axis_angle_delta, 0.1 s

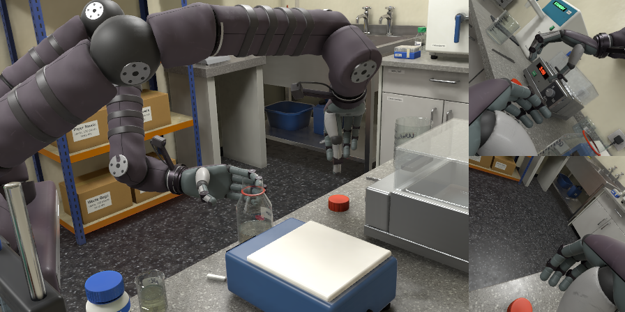R 736 -198 107, -1 0 -100, 40 91 -1, 60, tips 15 4 140, 21 79 141, 4 80 141, -12 80 136, -27 83 121. L 526 -192 77, 14 -99 -4, -99 -14 0, 85, tips 15 8 140, 21 -92 141, 4 -92 141, -12 -93 136, -27 -95 121. Camera 271 -1021 470, 28 90 -34, 95 -32 -7

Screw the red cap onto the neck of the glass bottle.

right position: 0.8 0.7 -3.2; rotation: 0.02 -0.06 1.00 7.0; thumb: 0.0 0.0 0.0; index: 0.0 0.0 0.1; middle: 0.0 0.0 0.0; ring: 0.0 0.0 0.0; little: 0.0 0.0 0.0
left position: -0.1 -0.4 -0.2; rotation: -0.97 -0.14 0.20 2.5; thumb: 0.0 -0.1 0.0; index: 0.0 0.0 0.0; middle: 0.0 -0.1 0.0; ring: 0.0 0.0 0.0
